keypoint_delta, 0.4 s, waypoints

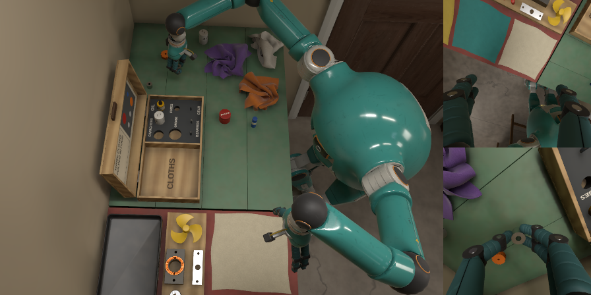R -112 1292 969, -1 100 1, -52 1 -86, 10, tips 0 -15 145, 12 12 146, -12 13 147. L 209 1031 248, 0 100 0, -32 0 95, 126, tips 0 75 145, 12 -74 147, -12 -74 147. Base. Camera 2126, 4 90 44, 100 -4 0

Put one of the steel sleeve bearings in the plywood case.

R514468444496500491506500508t500515493i500488495m500488495 L500500500
